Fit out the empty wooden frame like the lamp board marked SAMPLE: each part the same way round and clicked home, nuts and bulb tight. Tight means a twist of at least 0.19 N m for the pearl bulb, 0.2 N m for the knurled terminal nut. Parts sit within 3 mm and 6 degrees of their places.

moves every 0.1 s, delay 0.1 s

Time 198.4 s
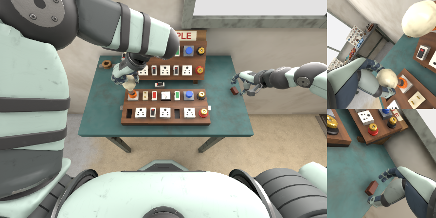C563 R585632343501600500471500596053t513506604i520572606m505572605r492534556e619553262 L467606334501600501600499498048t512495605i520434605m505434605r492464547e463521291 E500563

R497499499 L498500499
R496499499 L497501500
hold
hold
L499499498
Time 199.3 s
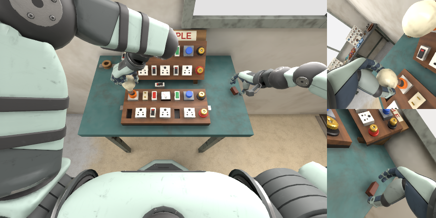C563 R584632343501600500471500596053t513506604i520572606m505572605r492534556e619553263 L466606334502600501600498499048t512495605i520434605m505434605r492464547e461521291 E500563

R499498499 L498503497
L499504498
L500506499
L500505499
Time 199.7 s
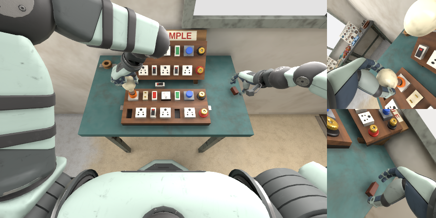C563 R584632343501600500471500596053t513506604i520572606m505572605r492534556e619553263 L466608334509600503600491498048t512495605i520434605m505434605r492464547e458519291 E500563

hold
L498500499
hold
hold
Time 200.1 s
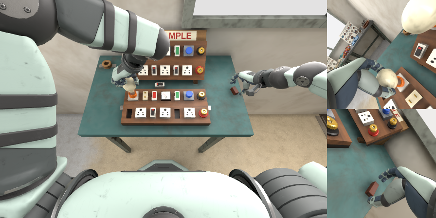C563 R584632343501600500471500596053t513506604i520572606m505572605r492534556e619553263 L466609334509600503600491498048t512495605i520434605m505434605r492464547e457519291 E500563

L499502499
L499504499
L499505499
L499504499
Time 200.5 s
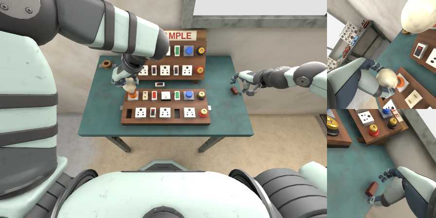C563 R584632343501600500471500596053t513506604i520572606m505572605r492534556e619553263 L466610334509600503600491498048t512495605i520434605m505434605r492464547e457520292 E500563

hold
hold
L499501500500523500500
L499501501500546500500
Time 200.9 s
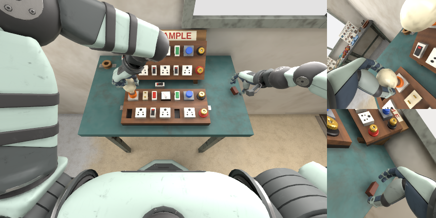C563 R584632343501600500471500596053t513506604i520572606m505572605r492534556e619553263 L466611334509600502599492485048t512495605i520434605m505435605r492464547e456519291 E500563

L500501500500556500500
L500501501500557500500
L501501501500556500500
L501501500500556500500
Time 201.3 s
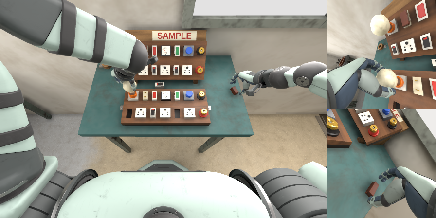C563 R584632343501600500471500596053t513506604i520572606m505572605r492534556e619553263 L466611335507600496565492424048t513495605i520434605m505435605r492464547e448513286 E500563

L501501500500556500500
L502501499500555500500
L502501499500554500500t500483498i500508499
L502501499500554500500
